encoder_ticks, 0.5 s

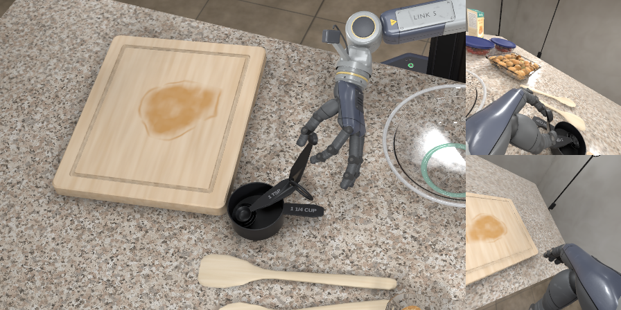R joints 6 100 -64 67 57 -97 53, 592 2 256, 0 0 -100, 100 0 0, 96, tips 15 -12 123, 21 106 124, 4 106 125, -13 107 122, -28 104 102. L joints 76 89 -97 94 23 -65 154, 579 530 138, 83 9 -55, 11 -99 0, 65, tips 20 -24 125, 21 -69 126, 4 -139 114, -16 -134 108, -34 -118 92. Torso joints 546. Camera 905 1315 1264, -14 -59 -80, -93 36 -11
2121,3189,1316,2812,2699,941,2650,96,15,-12,123,21,106,124,4,106,125,-13,107,122,-28,104,102,2917,3056,944,3118,2313,1303,3805,65,20,-24,125,21,-69,126,4,-139,114,-16,-134,108,-34,-118,92,546

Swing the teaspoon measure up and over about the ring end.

2121,3189,1316,2812,2699,941,2650,96,15,-12,123,21,106,124,4,106,125,-13,107,122,-28,104,102,2902,3068,949,3100,2347,1297,3777,65,20,-24,125,21,-69,125,4,-139,114,-16,-134,109,-35,-119,91,546
